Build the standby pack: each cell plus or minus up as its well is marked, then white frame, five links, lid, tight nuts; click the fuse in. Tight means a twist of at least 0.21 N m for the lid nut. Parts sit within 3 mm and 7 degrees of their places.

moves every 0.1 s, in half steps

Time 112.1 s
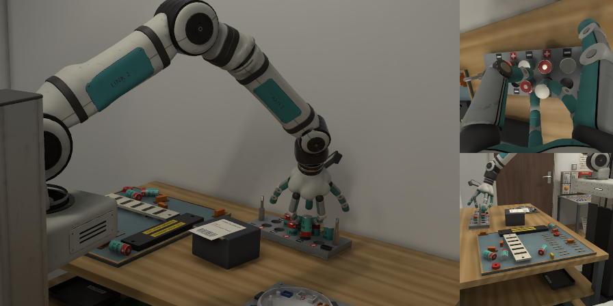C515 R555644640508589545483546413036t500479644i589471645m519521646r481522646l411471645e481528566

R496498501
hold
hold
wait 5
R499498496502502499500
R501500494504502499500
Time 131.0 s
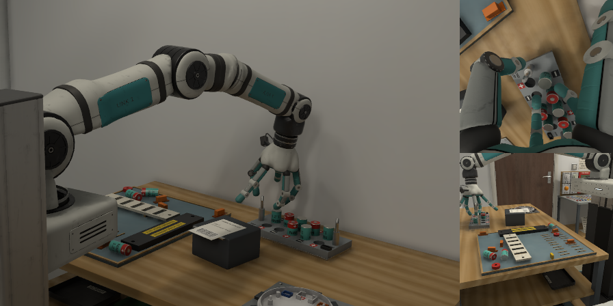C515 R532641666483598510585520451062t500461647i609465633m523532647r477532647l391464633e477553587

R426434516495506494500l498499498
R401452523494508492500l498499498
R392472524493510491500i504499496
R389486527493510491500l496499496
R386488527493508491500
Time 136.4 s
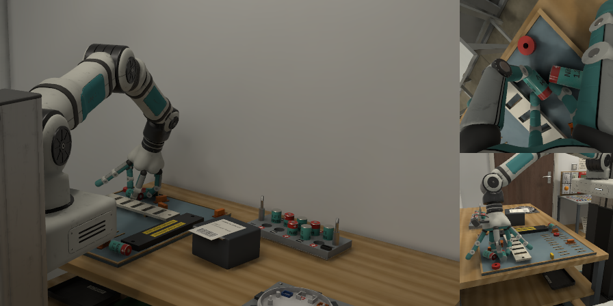C515 R439657712467592521560537429039t500476645i606466636m519522646r480523647l394466635e439555609

R500494497i498500501l502500501
R502490499i499500501l501500501
R502482499i499500501l504501503
R503474498i497501502l505502503
R504462499i499501501l502501502
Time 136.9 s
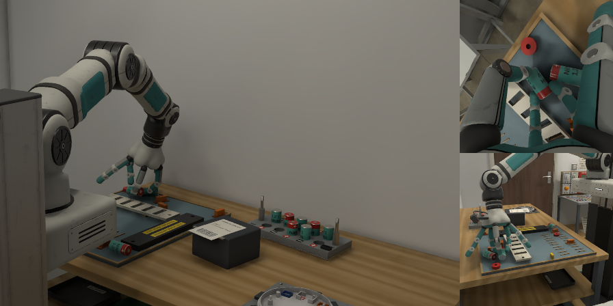C515 R440653712467592521560537429037t500477645i602467638m519522646r481521646l399467639e439553608

R504456499l502501501
R503468500l502501501
Rl499500499
R500498497
hold
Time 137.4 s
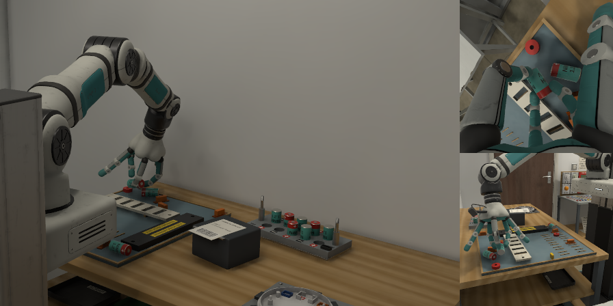C515 R440648713467592521560537429037t500477645i604467637m519522646r481521646l401468641e439551608

hold
hold
R502484499
R502470499
R503462498
R503464498
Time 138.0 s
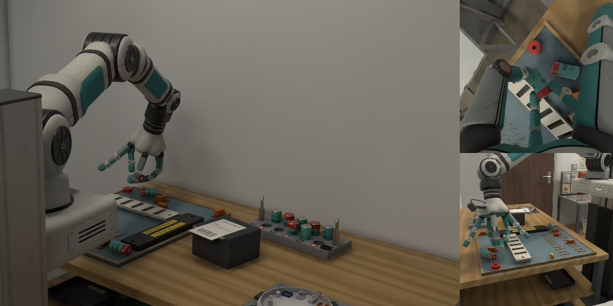C515 R440644713467592521560537429037t500477645i604467637m519522646r481521646l400468640e439548607

R502478499
hold
hold
hold
R503492495508500507500
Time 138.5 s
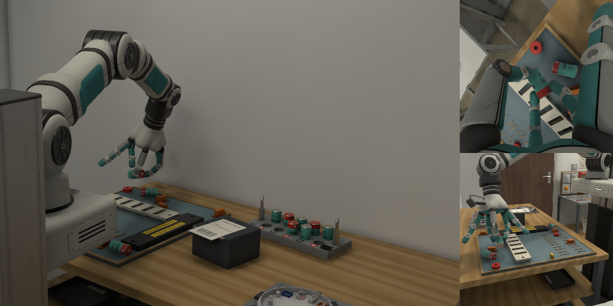C515 R440641713467592521560537429037t500477645i604467637m519522646r481521646l400468640e438548607

R505488493517500515500t500499500i501499499m496499499r504499499l495498496
R507488492519502518500
R505490491519504518500i502499498m497500499l494498496
R507490492518504516500t500499501r504500499
R505488493518502516500i503499497l495498496
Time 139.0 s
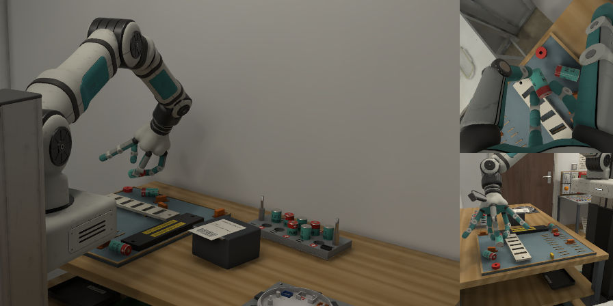C515 R441639712455582536552557436038t500476645i603467638m519522647r481521647l396466637e443541602

R504490492519502518500
R505490493518502516500i505499496
R503492495510502510500l499500499
Ri505498496l499500499
hold
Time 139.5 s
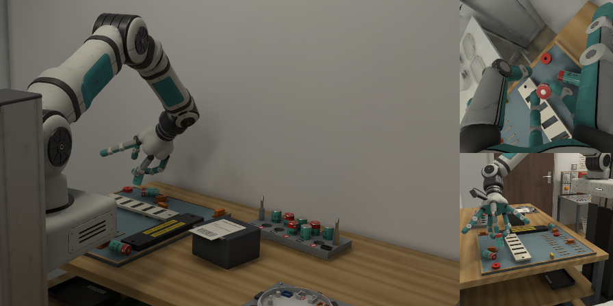C515 R442637712448572546544569442039t500476646i604467637m519523647r481522647l394465635e446539601

Rl501500501
Rl502501501
R502486496t500502499m495498499r504498499l502501501
R505456493t500504498i499501501m494496498r505496498l502501502
R520434484499504498500i497501502r506496498l506502504
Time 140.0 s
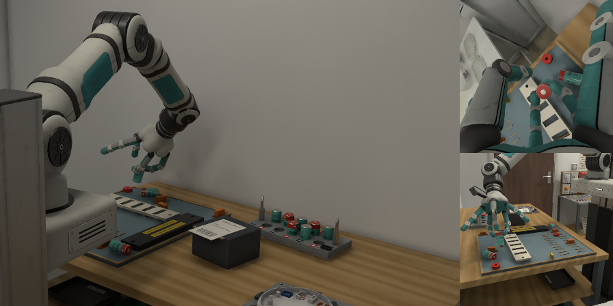C515 R442633712447572546544569442037t500477645i606465635m519522647r481521646l395466636e445536599

R554442462493512498500i496502503
R585464443489518496500i496501503l504501503
R599486435488520494500
R599498432488520494500l497499498
R599502432488522494500i500500499
